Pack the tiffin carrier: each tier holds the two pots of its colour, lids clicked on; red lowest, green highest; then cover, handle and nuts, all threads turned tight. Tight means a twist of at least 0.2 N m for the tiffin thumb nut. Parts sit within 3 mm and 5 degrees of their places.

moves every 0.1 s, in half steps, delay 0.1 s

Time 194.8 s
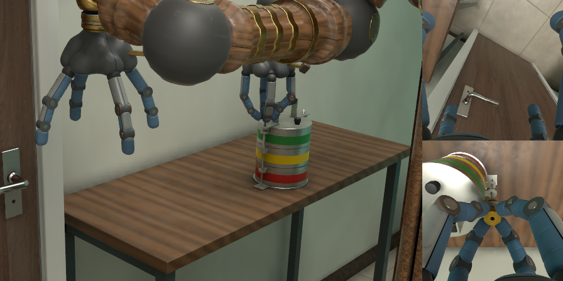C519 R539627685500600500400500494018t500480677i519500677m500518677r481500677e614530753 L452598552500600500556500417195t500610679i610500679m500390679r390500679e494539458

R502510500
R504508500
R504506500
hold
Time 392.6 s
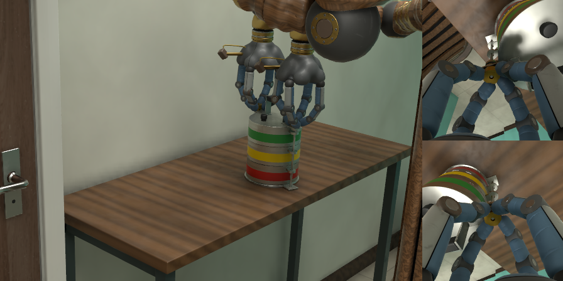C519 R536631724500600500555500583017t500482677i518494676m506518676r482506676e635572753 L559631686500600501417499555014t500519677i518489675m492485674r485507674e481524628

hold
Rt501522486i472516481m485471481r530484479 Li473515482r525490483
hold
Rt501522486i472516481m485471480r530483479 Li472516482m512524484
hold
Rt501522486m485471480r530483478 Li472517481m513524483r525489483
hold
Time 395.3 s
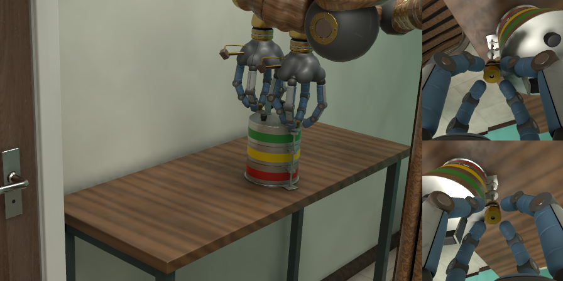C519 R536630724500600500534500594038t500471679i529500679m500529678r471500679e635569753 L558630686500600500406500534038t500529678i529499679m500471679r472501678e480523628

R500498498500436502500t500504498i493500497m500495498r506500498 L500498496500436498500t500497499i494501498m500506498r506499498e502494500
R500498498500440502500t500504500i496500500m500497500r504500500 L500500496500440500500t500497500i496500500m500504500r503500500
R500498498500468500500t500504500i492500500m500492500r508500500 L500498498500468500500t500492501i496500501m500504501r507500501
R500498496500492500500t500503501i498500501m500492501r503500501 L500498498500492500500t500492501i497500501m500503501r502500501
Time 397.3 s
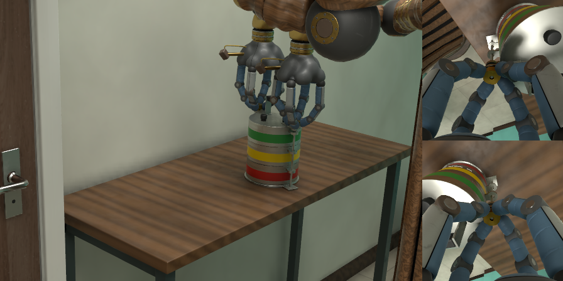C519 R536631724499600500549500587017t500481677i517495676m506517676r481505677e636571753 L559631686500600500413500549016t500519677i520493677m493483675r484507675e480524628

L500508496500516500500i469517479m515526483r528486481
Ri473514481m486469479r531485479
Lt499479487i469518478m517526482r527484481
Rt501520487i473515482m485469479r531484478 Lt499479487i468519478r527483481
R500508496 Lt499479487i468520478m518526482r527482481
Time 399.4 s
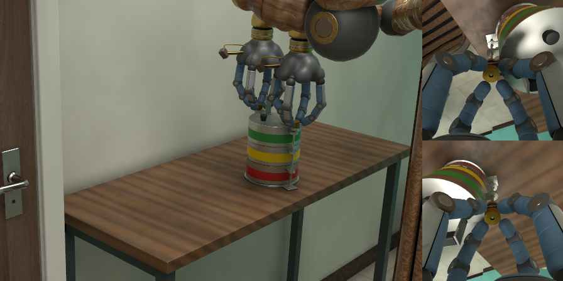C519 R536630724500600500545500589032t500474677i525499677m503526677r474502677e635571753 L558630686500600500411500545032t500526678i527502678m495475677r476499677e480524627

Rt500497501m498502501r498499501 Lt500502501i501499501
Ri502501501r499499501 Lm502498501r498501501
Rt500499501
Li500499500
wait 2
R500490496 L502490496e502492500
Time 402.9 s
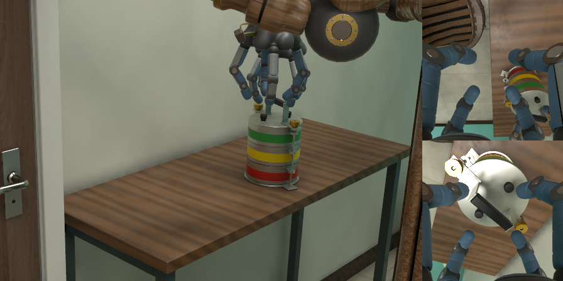C519 R548620705500600500451500587097t500442679i558500679m500558679r442500679e638561755 L535601640500600500400500497069t500545679i545500679m500456678r456500679e454515578

R502510496t500512500i488500500m500489500r512500500
Rt500501500i494500500m500493500r506500500
Rt500508497i491500497m500488497r510500497
Rt500518493i480500491m500474490r521500491
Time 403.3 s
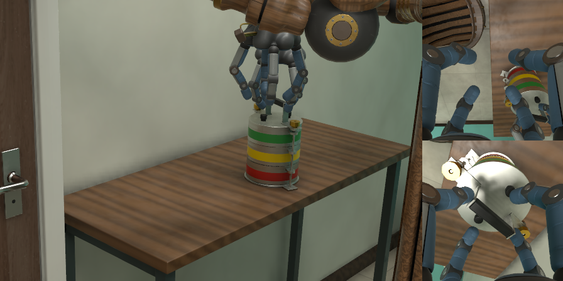C519 R548623704500600500451501587082t500450680i546500679m500552679r454500679e638562754 L535601640500600500400500497069t500545679i545500679m500456678r456500679e454515578

Rt500527489i470500485m499464484r531500485
Ri477500489r523500489
Rt500529489i485500494m499462484r514500494
Ri496500500r504500500
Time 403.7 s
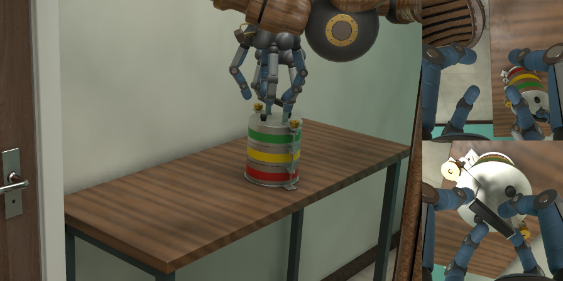C519 R548623704500600500451501587079t500451679i520500666m500550678r481500667e638563754 L535601640500600500400500496069t500545679i545500679m500456678r456500679e454515578

Ri499500502r501500501
R500498498
hold
Rt500527490m500464486
R500498498500502500500t500526490i501500500m500465486r499500500
R500498498500510500500t500525491m499466487
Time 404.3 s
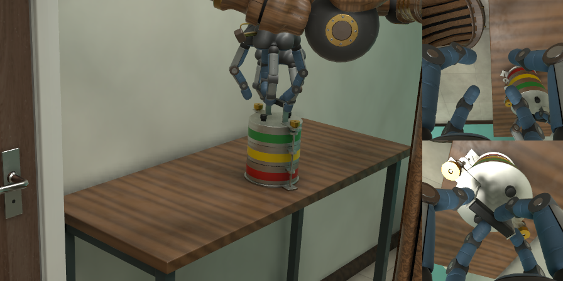C519 R548623704500600500451501587079t500451679i516500667m501550678r483500667e638563754 L535601640500600500400500497069t500545679i545500679m500456678r456500679e454515578

R500498498502520500500i502500500r499500501
R500498498502526500500i501500500r499500501
R498498496500532502500i498500499m493465487
R496498496500536502500t500526491i497500498m488465486r501500499
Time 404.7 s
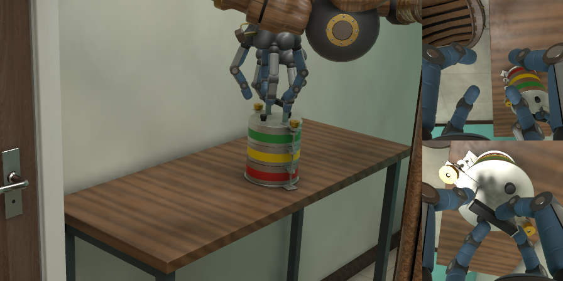C519 R548623705501600500464500593079t500451679i519500668m508550678r482500668e638563754 L535601640500600500400500497069t500545679i545500679m500456678r456500679e454515578

R496498498500540500500m485465486e496502500
R498498498500544500500t500525491i497501498m482466487
R502498498502546500500i502500502m482466487
R506500492500546500500t500504498i508500504m495480492r501500500
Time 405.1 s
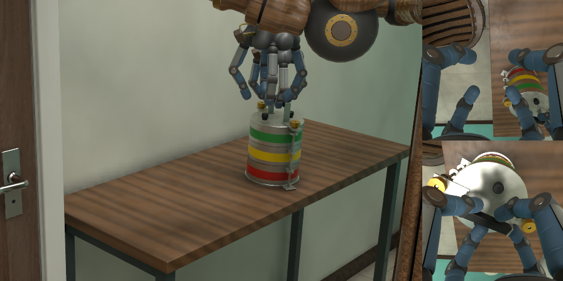C519 R547623705500600500491500600048t500471672i516500666m505539675r477500670e638564754 L534602640500600500400500496069t500545679i545500679m500456678r456500679e454515577

R506500488498544500500t500493503i514500507m496491497r496500502
R503498486500542500500t500489505i516500507m497496499r491500504
R501498486500542500500t500486507i519500509m496505504r482499508e496504500
R500500488500540500500m495503503r483498507
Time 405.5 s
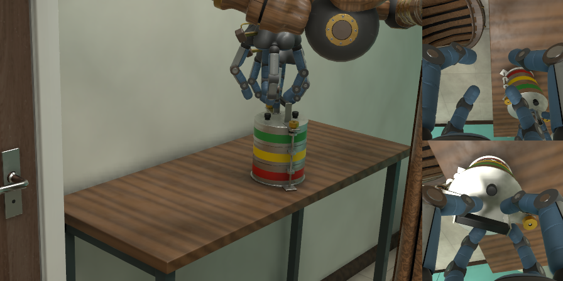C519 R548623706500600501524499597058t500465675i531500674m506543677r468502674e638566754 L535601640500600500400500497069t500545679i545500679m500456678r456500679e454515578

R500500490500530500500r486497506
Rm493493500
R504500492498504500500m492491499r497498501
R504500492m491489499r503500499
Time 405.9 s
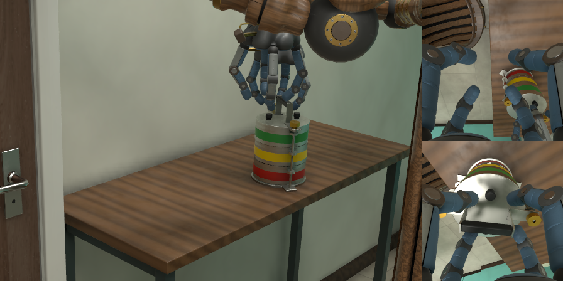C519 R547623705500600501539499592072t500458679i542500679m507550681r451499681e637566754 L535601640500600500400500496069t500545679i545500679m500456678r456500679e454515577

R502498496500500500500m491488498r506501498
R500498496m490488497r506501498
Rm489488496
Rm488488496r504500499
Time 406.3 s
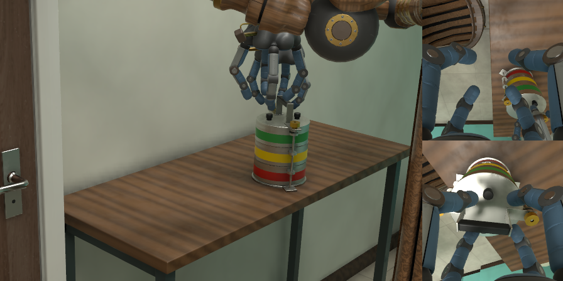C519 R547623706500600501539499592068t500458679i542500679m505546681r455500680e638566754 L535601640500600500400500497069t500545679i545500679m500456678r456500679e454515578

Rm488488496r505500498
R502498492m487488495
Rm487488495r506499498
Rm487488495
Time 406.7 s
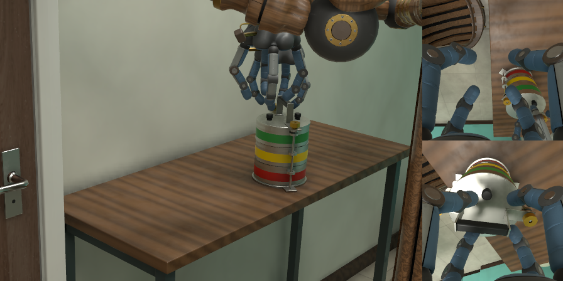C519 R547623706500600501539499592067t500458679i542500679m501544680r455501679e638566754 L535601640500600500400500497069t500545679i545500679m500456678r456500679e454515578

Rm488488495r506499498
Rm489488495r507499498
Rm489487495
Rr508499498
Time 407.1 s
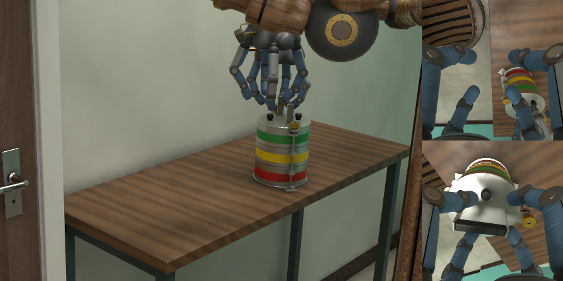C519 R547623706500600501539499592066t500458679i542500679m499543679r455500679e638566754 L535601640500600500400500497069t500545679i545500679m500456678r456500679e454515578

hold
Rm491488495r509499498
Rr509499497
Rm492488495r509499497
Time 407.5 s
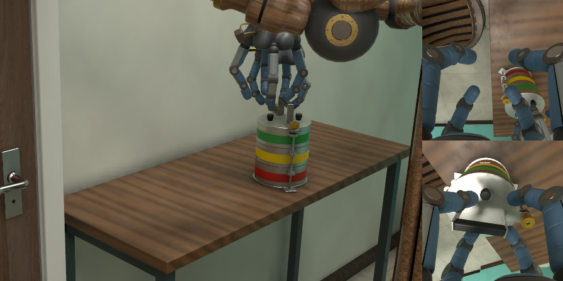C519 R547623706500600501539499592065t500458679i542500679m498542679r456500679e638566754 L535601640500600500400500497069t500545679i545500679m500456678r456500679e454515578

Rr509499497
Rm493488495r510499497
hold
R500498496500500500500m494489495
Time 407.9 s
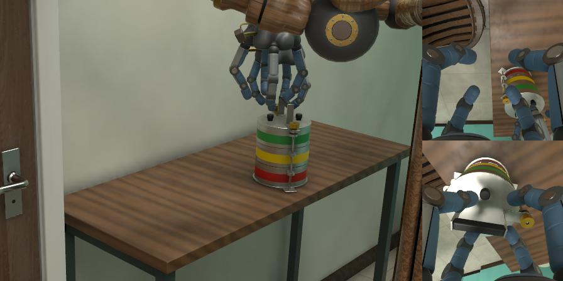C519 R548623706500600501539499592064t500458679i542500679m498541679r457500679e638566754 L535601640500600500400500497069t500545679i545500679m500456678r456500679e454515578

hold
Rm495491496r509499497
Rm496492497
Rm496493497
Rt500494500i506500500m497499498r502499498
Rt500488500i512500500m497507499r495499498
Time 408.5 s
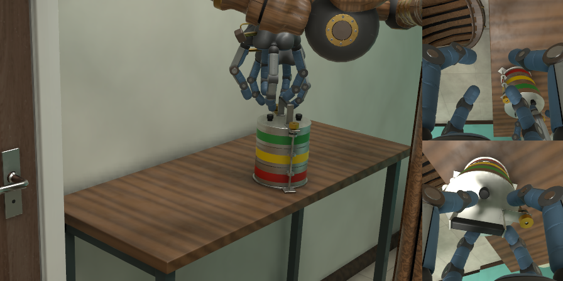C519 R548624706500600500538499592062t500458679i542500679m497539677r458500679e638566754 L535601640500600500400500497069t500545679i545500679m500456678r456500679e454515578

Rt500484500i516500500m498516500r486499499
Rt500483500i518500500m499524500r478499499
Rt500483500i519500500m503526501r475500501
Rt500483499i519500499m504523501r478501501
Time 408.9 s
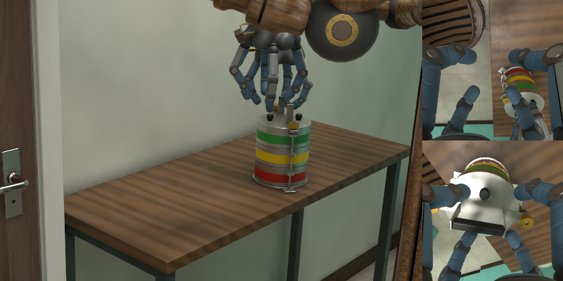C519 R547623705500600501539499592092t500441679i557500679m495553677r446499677e638566754 L535601640500600500400500496069t500545679i545500679m500456678r456500679e454515578

Rt500482500i519500500m504520502r480501502
Rt500482500i519500500m502518501r482501501
Rt500482500i519500500m501518500r482500500
Rt500486500i515500500m500514500r486500500
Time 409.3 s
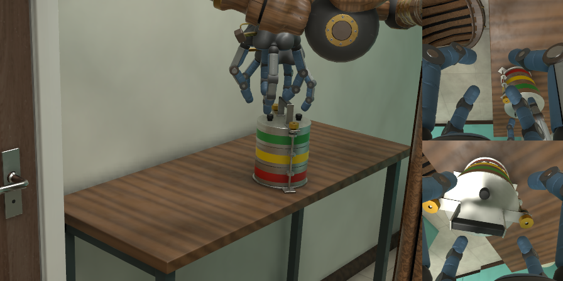C519 R547623706500600501539499592142t500419679i580500679m500580679r420500679e638566754 L535601640500600500400500497069t500545679i545500679m500456678r456500679e454515578

hold
Rt500497500
hold
hold
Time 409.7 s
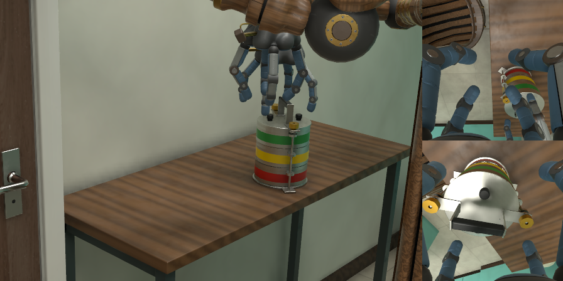C519 R547623706500600501539499592169t500405679i595500679m500594679r406500679e638566754 L535601640500600500400500497069t500545679i545500679m500456678r456500679e454515578

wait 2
R504496494500498500500
R510494490500494500500
R516494487500482500500
R516496487500466500500
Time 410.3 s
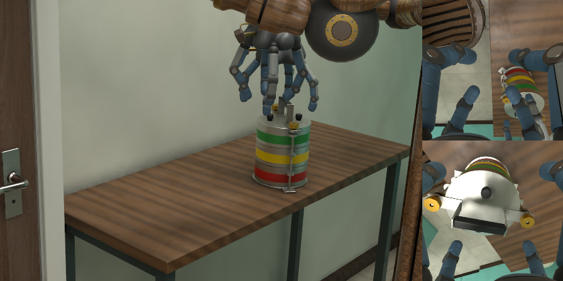C519 R548623705500600500537499593169t500406679i595500679m500594679r406500679e638566754 L535601640500600500400500497069t500545679i545500679m500456678r456500679e454515578

R516496487500452500500
R516496489500442500500
R514496489498438500500e510488502
R510496492498434500500
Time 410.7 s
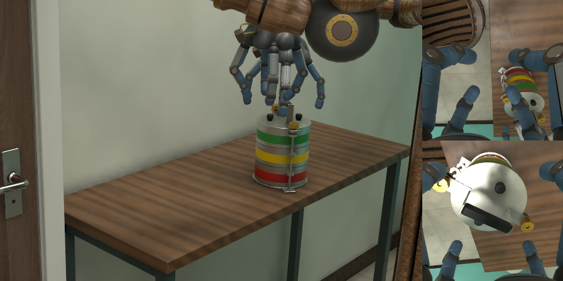C519 R552622703500600501503499600169t500406679i595500679m500594679r406500679e641565754 L535601640500600500400500497069t500545679i545500679m500456678r456500679e454515578

R506496494500432500500
R502498496500432500500
R502500498500436500500
R500498498500440500500e500490502
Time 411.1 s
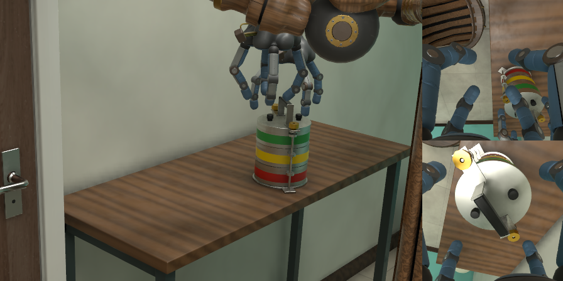C519 R553622702500600500447500585169t500405679i595500679m500594679r406500679e643563754 L535601640500600500400500497069t500545679i545500679m500456678r456500679e454516578

R500498496500446500500
R502498496502456500500
R502498496500472500500
R500498498500488500500
